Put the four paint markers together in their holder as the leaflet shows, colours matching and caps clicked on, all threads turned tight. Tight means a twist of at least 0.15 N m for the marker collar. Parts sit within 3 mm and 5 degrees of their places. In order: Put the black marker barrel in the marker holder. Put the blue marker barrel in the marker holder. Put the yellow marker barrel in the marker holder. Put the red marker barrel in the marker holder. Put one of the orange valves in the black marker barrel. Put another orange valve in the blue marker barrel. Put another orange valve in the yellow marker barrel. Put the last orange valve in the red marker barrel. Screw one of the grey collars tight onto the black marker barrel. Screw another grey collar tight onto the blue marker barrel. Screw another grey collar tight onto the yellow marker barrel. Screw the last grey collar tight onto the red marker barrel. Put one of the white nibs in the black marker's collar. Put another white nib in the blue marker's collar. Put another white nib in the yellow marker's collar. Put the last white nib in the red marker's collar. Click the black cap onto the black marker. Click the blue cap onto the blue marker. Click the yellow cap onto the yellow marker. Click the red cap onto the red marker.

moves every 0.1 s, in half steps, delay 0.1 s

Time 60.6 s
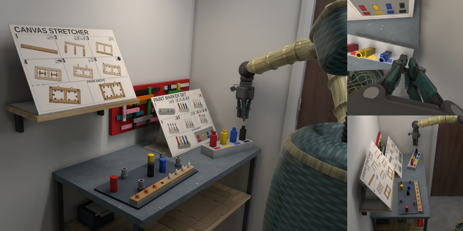C515 R593602648500600500585500553011e646508547

R499500498
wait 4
R499498498
hold
R498496496
hold
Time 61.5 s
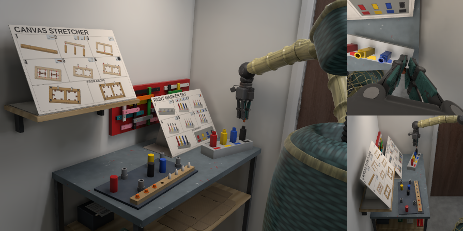C515 R593602648500600500585500553011e647508547

hold
hold
R499508498
R498516496
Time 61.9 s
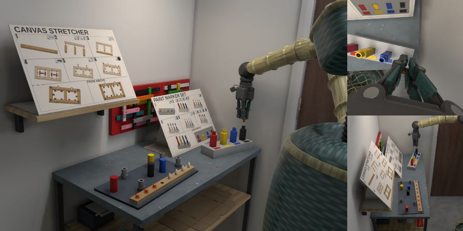C515 R593602648500600500585500553011e646508546

R499522498
R499524498
R499520498
R499512498
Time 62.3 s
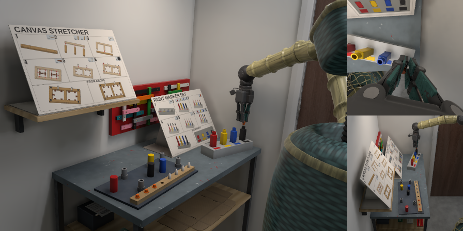C515 R593606647500600500585500553011e646509547

hold
hold
hold
R500504500
R500510500
